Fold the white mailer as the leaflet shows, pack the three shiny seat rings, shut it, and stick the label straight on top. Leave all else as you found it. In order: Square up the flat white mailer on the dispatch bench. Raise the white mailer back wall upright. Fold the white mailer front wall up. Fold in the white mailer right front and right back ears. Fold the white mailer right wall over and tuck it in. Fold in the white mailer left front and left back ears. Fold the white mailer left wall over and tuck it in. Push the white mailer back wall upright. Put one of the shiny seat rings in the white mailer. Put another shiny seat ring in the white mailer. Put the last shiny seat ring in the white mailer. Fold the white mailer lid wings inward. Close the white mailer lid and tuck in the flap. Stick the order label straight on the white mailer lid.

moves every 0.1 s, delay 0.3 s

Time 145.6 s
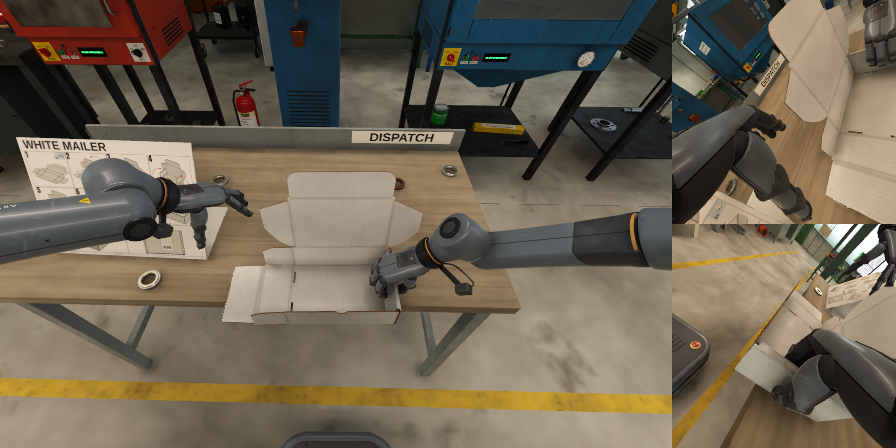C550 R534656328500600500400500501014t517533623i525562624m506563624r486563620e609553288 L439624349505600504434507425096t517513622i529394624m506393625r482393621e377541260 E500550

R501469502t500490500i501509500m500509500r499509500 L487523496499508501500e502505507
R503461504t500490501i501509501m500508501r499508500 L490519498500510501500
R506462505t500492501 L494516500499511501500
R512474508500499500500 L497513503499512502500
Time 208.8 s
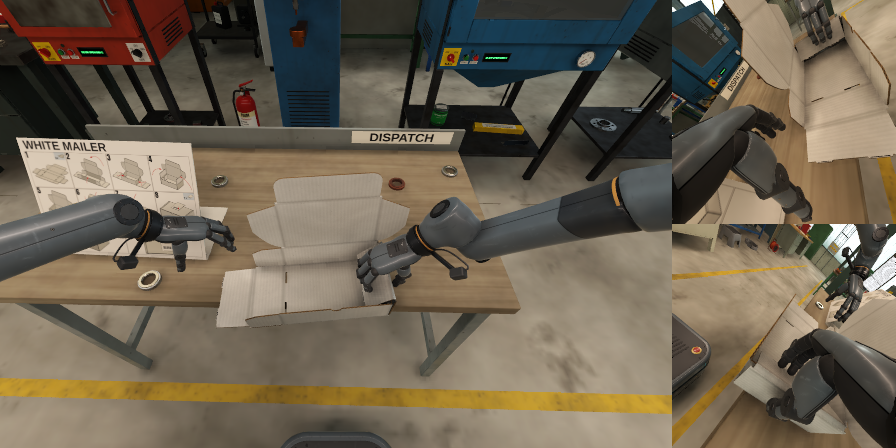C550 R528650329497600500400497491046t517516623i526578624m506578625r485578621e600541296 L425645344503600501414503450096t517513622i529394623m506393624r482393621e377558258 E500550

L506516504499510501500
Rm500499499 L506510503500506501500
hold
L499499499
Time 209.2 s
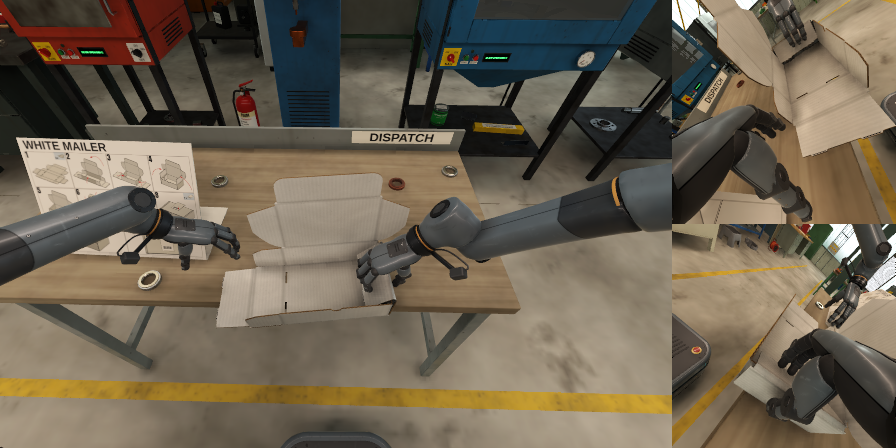C550 R528650329497600500400497491046t517516623i526578624m506578625r485578621e601541296 L425651346501600498406500467096t517513622i529394623m506393624r482393621e380565264 E500550

hold
hold
hold
Rm500501500 L501500501
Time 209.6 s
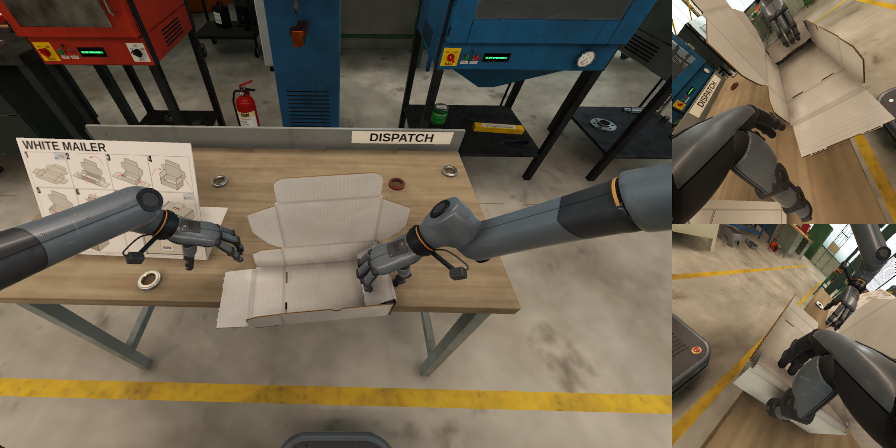C550 R528650330497600500400497491046t517516623i526578624m506578624r485578621e600541296 L426653346500600498404499471096t517513622i529394623m506393624r482393621e382567266 E500550

R501500499
hold
hold
hold
R498502501500500499500t500502500i500499500r500496500
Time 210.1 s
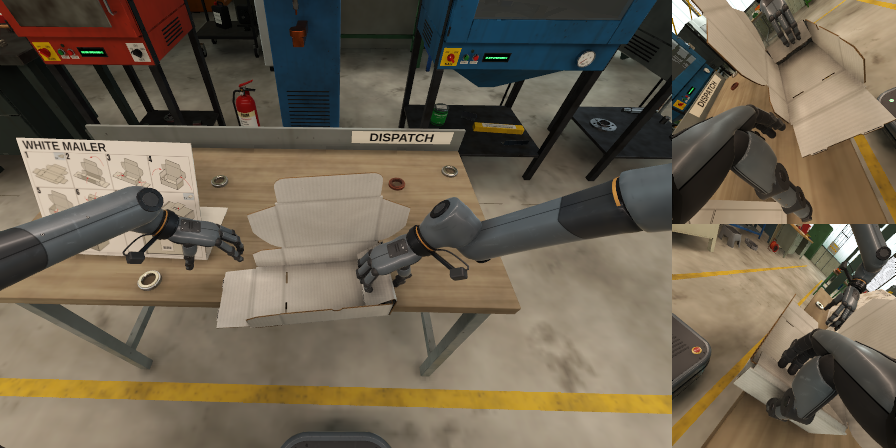C550 R528650329497600500400497491046t517516623i526578624m506578624r485578621e601541295 L426653347500600498404499470096t517513622i529394623m506393624r482393621e382567266 E500550

R497503501500500497500t500507500i500497500m500499500r500495500
R497504501501500496500
R497504501501500495500t500506500i500497500m500498500r500497500
R498505500500500495500t500505499i500496500m500497500r500497500
R498505500500500496500t501506499i500495500m500497500 L499500499
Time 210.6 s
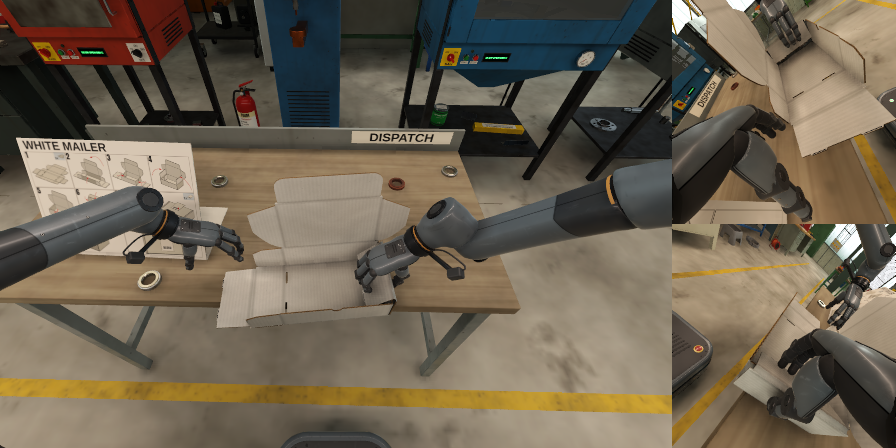C550 R528651330501600501400501491041t517520623i526576624m506578624r485574621e598540297 L426653347500600498404499470096t517513622i529394623m506393624r482393621e382567266 E500550

R499504500t501507499i500495500m500496500r500498500
R500502500500500499500t501508499i500495499r500498500
Rt500509499i500494499m500496500r500497500
Rt500507499
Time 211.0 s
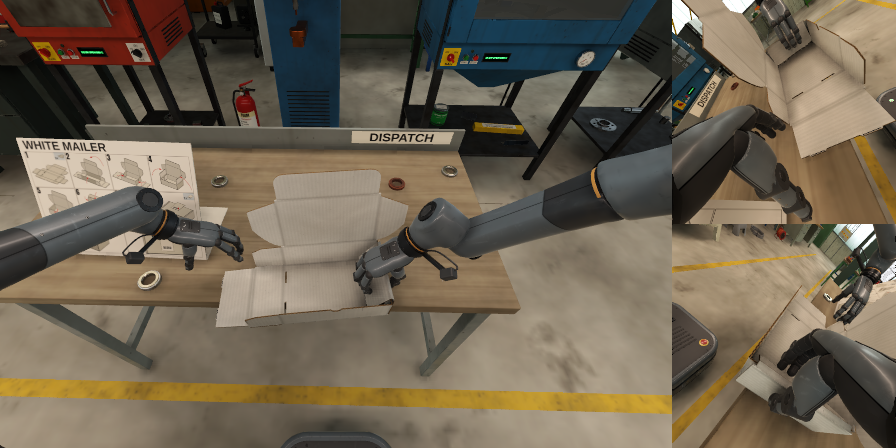C550 R527653330506600501401506491034t517523623i526573625m506575624r485571621e595539299 L426653346500600498404499471096t517513622i529394623m506393624r482393621e382567266 E500550

Rt500503500i500497500r500497500
Rt500501500r500497500
R499500500t500500501i500499500
R499500499r500499500
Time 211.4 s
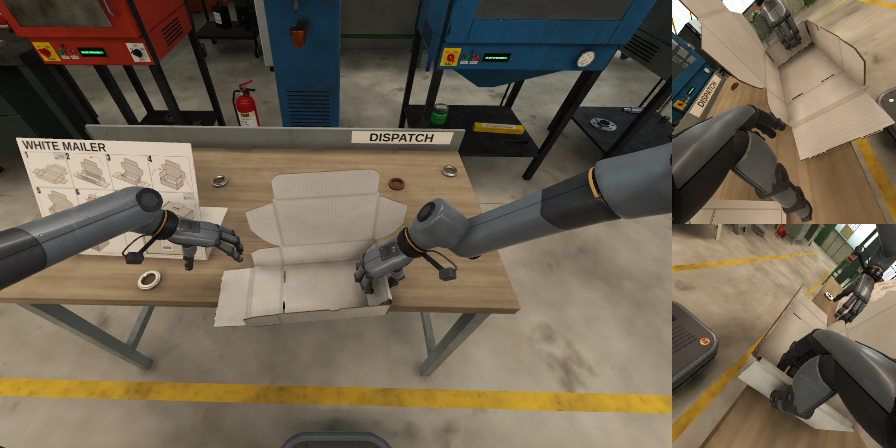C550 R527653330506600501401506491028t517526623i526570624m506571624r486568621e594539300 L426653346500600498404499470096t517513622i529394623m506393624r482393621e381567266 E500550

R499500499t500499500i501500500m500501500
L501500501
Ri500501500
hold
R501502500500500498500
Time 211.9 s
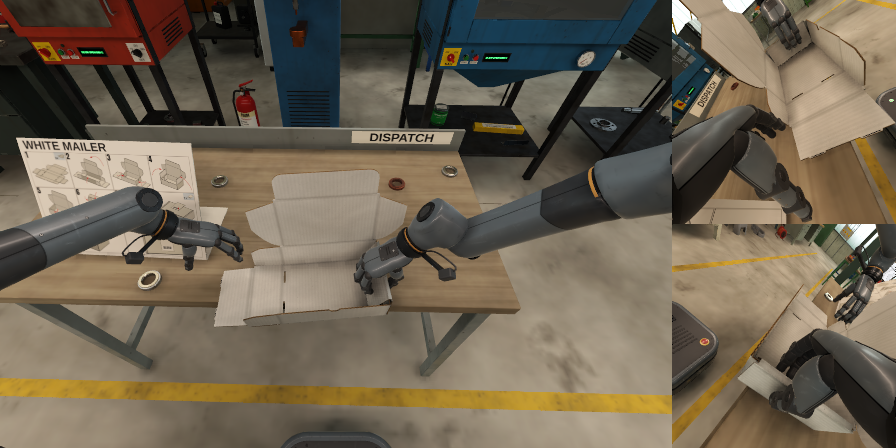C550 R527653330506600501401506491030t517524624i526570624m506571624r486567621e594539300 L426653346500600498404499470096t517513622i529394623m506393624r482393621e381567266 E500550

R501505500501500496500i500499500
R501506500501500494500i500501500m500499500
R503506500500500494500t501507499i500497500r500498499
R504505501500500496500
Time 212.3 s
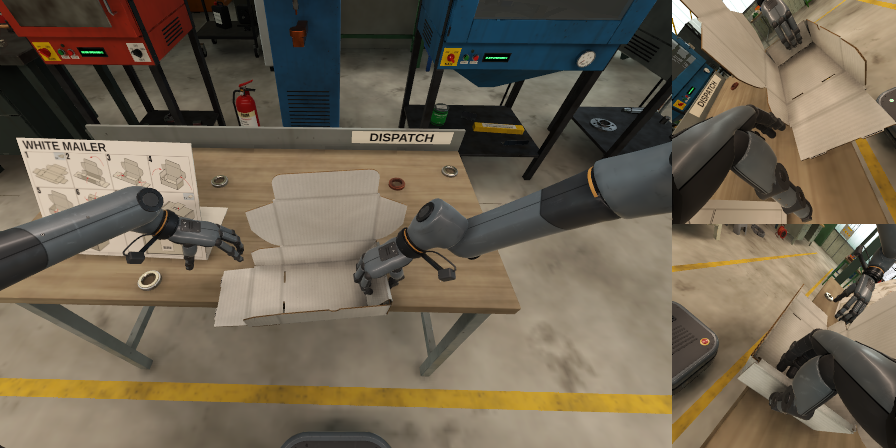C550 R527653329507600501401507491031t517524623i526571624m506572624r486567621e594538300 L426653347500600498404499470096t517513622i529394623m506393624r482393621e382567266 E500550

R505505501m500499500
R504504500t500505499i500497499m500498500
Rt500505499i500496499
R501502500t500505499i500496499m500498500
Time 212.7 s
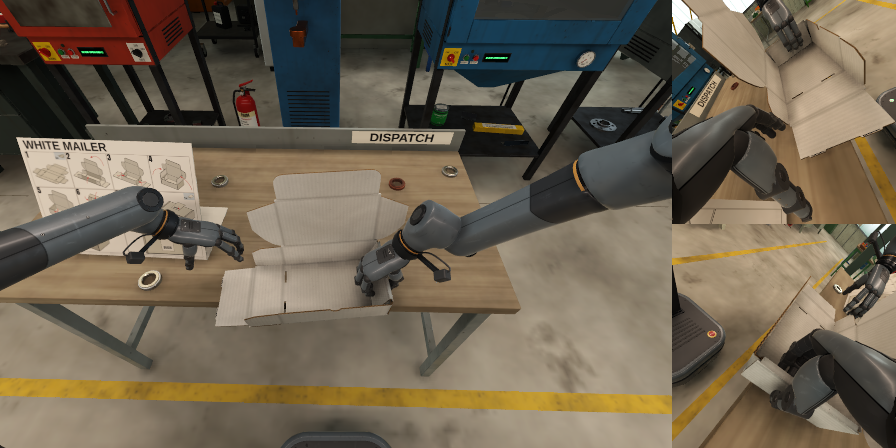C550 R528655330515599502402515490026t517527623i526570624m506571624r486566621e590537302 L426653347500600498404500470096t517513622i529394623m506393624r482393621e382567266 E500550

Rt500506499i500496500m500498500r500499500
Rt500507498i500495499m500498499
Rt500508498i500494499m500497499r500498500
Rt501509498i500494499m500497499
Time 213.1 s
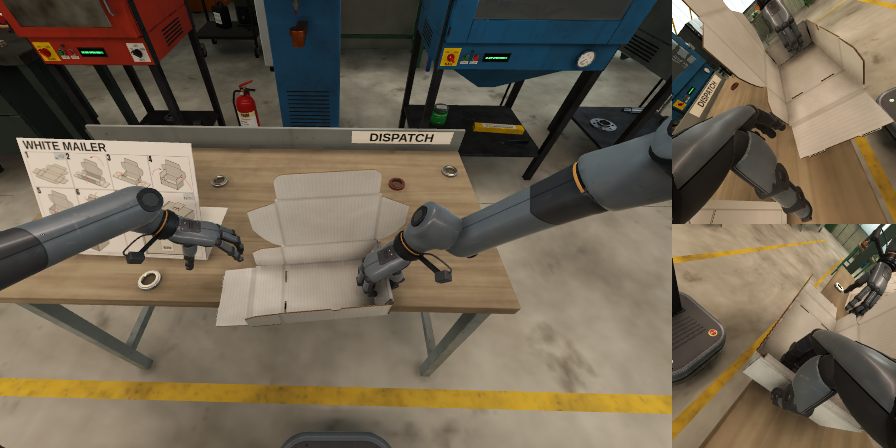C550 R529656330515599502402515491022t517530622i525568624m506569624r486566620e590537302 L426653347500600498404499470096t517513622i529394623m506393624r482393621e382567266 E500550

Rt501510498i500494499r500498500 L500500499
R499500500t501511497i500493498r500497499
Rt501512497i499492498m500497500 L499500500
Rt501510497
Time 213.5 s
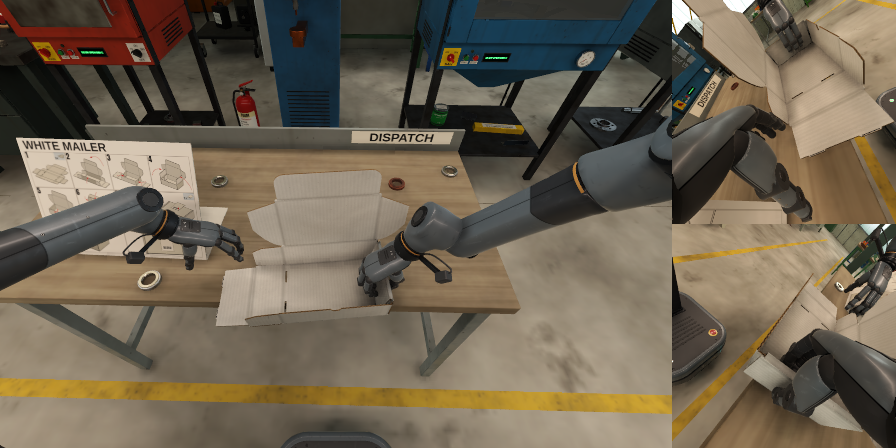C550 R529657330515599502402515491018t517532622i525566624m506567624r486565621e590537302 L426653347500600498404499470096t517513622i529394623m506393624r482393621e382567266 E500550

Rt501508498i500494499r500498500
Rt501505499i500496499m500499500r500499500
R500501501t501512497i499492498m500497499r500498500
R502503501t502516495i499489497m500496499r500497499
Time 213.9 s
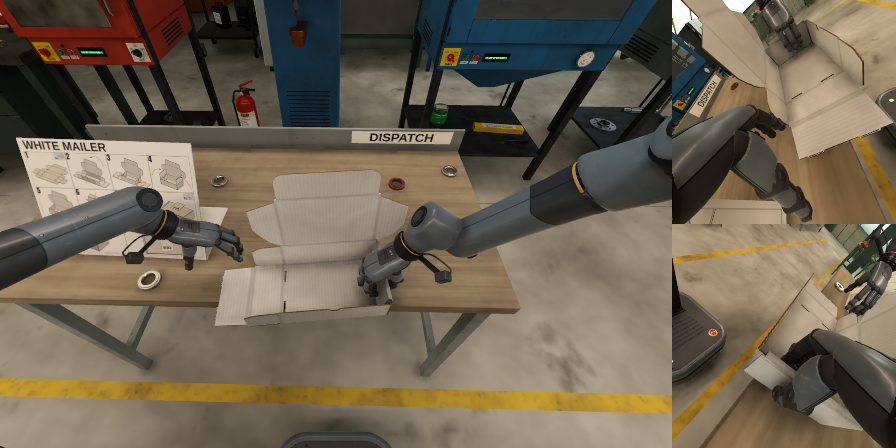C550 R529656330515599502402515491016t517533622i525565624m506565624r486564620e590537302 L426653347500600498404499470096t517513622i529394623m506393624r482393621e382567266 E500550

R503504501500501500500t502518493i499488496m500495498
Rt502518493i499488496m500495498r500497499
R501502501500500503500t502518493i499488496m500495498
R501500501499500508500i499488496m500495499r500497499
R503499500499500512500t503518494i499487496
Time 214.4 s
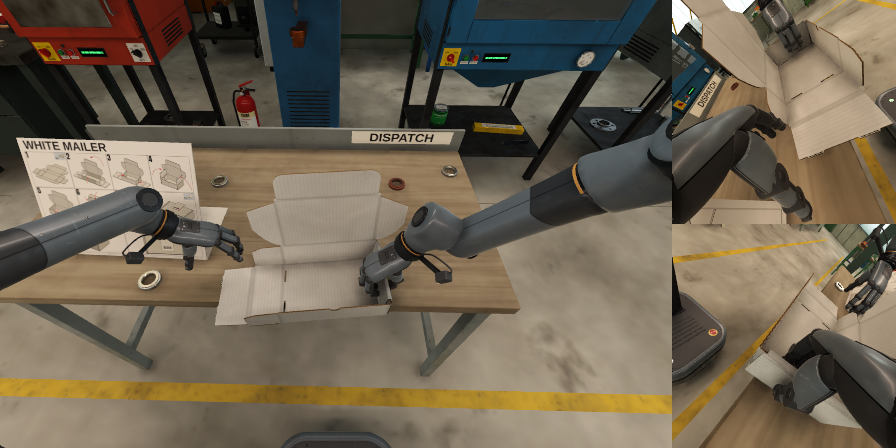C550 R530657330515599502402515491010t517537621i525563624m506564623r486562620e590538302 L426653347500600498404499470096t517513622i529394623m506393624r482393621e382567266 E500550

R504498500499500514500t503518493i499486495m500494498r500496499 L501499500
R504497500499500515500t503518493i499485495m500493497
R503497500499500515500
R503497500499500513500
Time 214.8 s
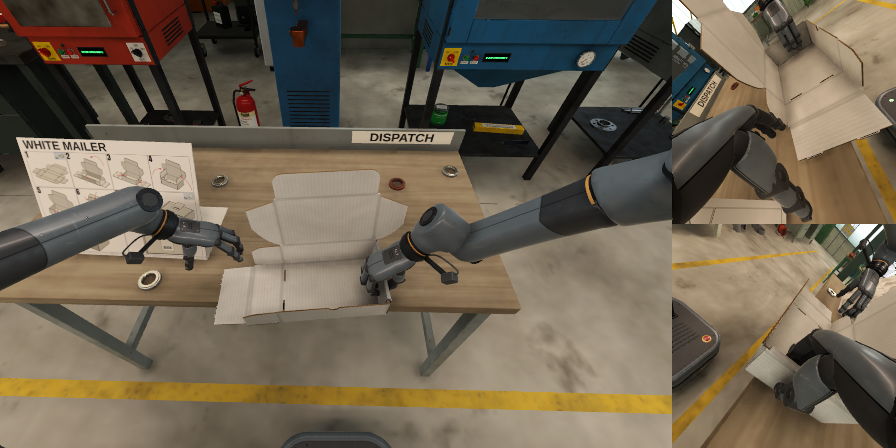C550 R530657330505600501401505491008t517538621i525563624m506563624r486562620e597543298 L426653346500600498404500470096t517513622i529394623m506393624r482393621e382567266 E500550

R502497500499500511500i499484494m500492497r500495499 L500501500
R501497500499500509500
R502497500500500507500
R501497500500500505500
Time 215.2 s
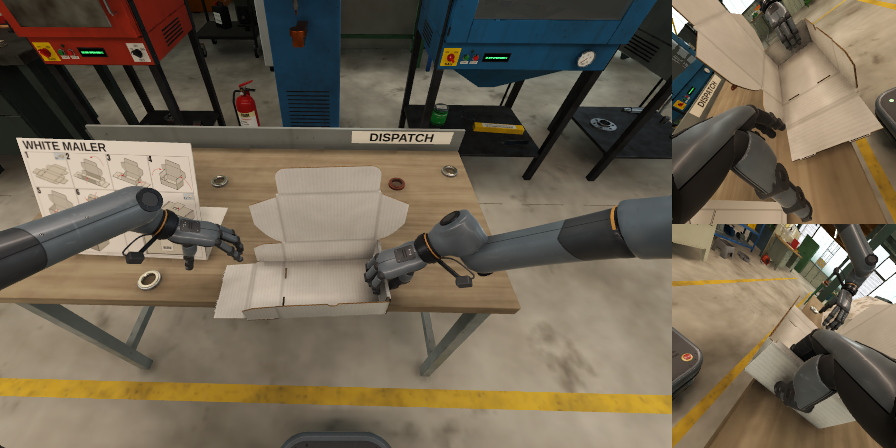C550 R530656330484599499402484491007t517540621i525563624m506563624r486562620e605551292 L426653347500600498404499470096t517513622i529394623m506393624r482393621e381567266 E500550

hold
R499501500500500497500
R497504500501500489500
R496506499502500483500 L499500500
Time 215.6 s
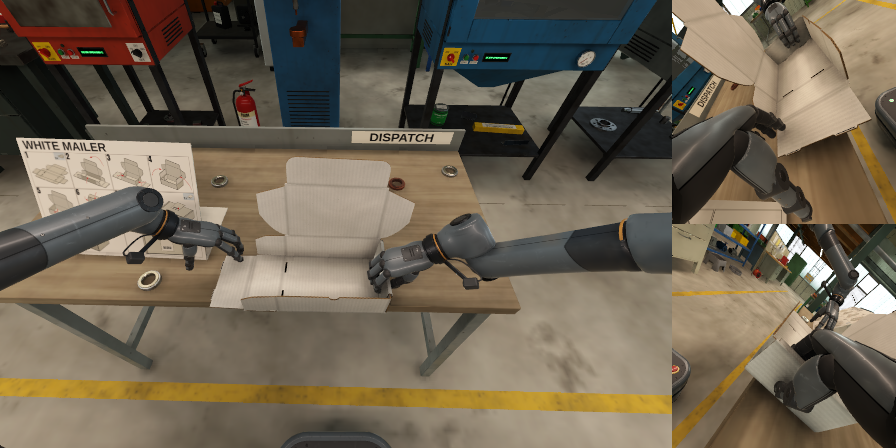C550 R530654330474596498404474491007t517540621i525563624m506562624r486561621e608555289 L426653347500600498404499470096t517513622i529394623m506393624r482393621e381567266 E500550

R496507499502500481500
R497505500501501485500
hold
R501502500500500498500
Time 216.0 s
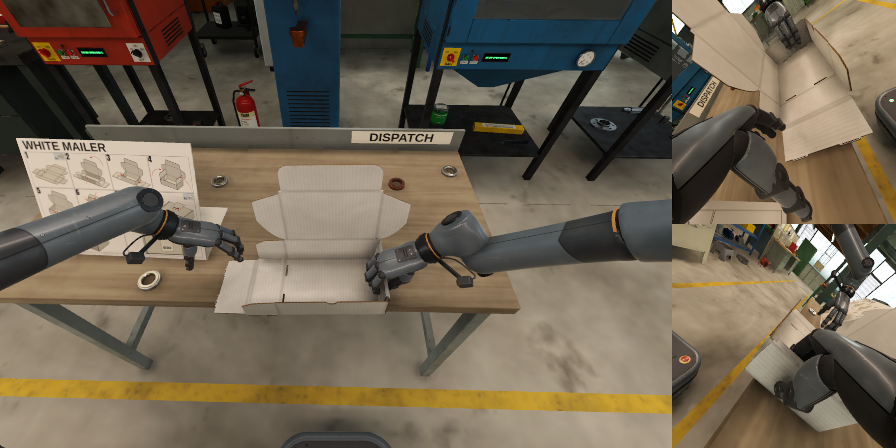C550 R530656330488599499401488491007t517539621i525563624m506562624r486561620e604550293 L426653347500600498404499471096t517513622i529394623m506393624r482393621e381567266 E500550

hold
hold
R503499500499500508500 L501500500
R504496500498500515500
